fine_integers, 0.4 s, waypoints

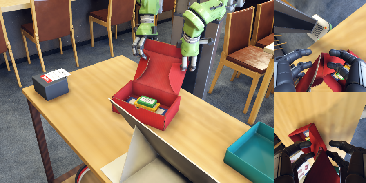R 460 -45 170, 31 20 -93, -90 39 -21, 41, tips 19 -28 131, 18 29 131, -18 21 143, -18 -24 137. L 440 123 187, -40 -18 -90, 76 49 -44, 41, tips 18 28 131, 18 -29 131, -18 -28 131, -18 26 131. Base. Camera 1378 395 672, -74 -38 -56, -48 87 4
45954,-4493,16993,-15593,22802,-88,4126,1851,-2827,13051,1842,2899,13115,-1842,2074,14340,-1842,-2367,13736,43954,12281,18664,-13680,-24680,5268,4116,1833,2849,13073,1842,-2867,13074,-1842,-2804,13084,-1842,2606,13071,0,0,0

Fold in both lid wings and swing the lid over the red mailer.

45464,-4503,16636,-15338,22498,-441,4146,1852,-2834,13050,1842,2904,13107,-1942,1576,14223,-1842,-2113,13746,44232,18855,18245,-13842,-24740,5061,4179,1860,2854,13071,1842,-2908,13041,-1842,-2905,13038,-1842,2908,12982,5,-2,4
